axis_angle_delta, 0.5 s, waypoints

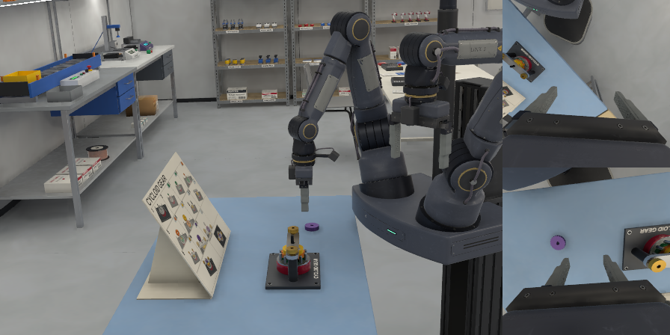R 326 -164 116, 0 1 -100, 47 88 1, 64. L 311 351 382, 0 0 -100, -31 95 0, 110. Base. Camera 1111 1427 775, -35 -89 -29, -92 38 -5

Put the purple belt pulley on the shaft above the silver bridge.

right position: -5.1 -6.2 -5.6; rotation: -0.01 0.00 1.00 18.0
left position: 0.0 0.0 0.0; rotation: 1.00 -0.09 0.03 0.1
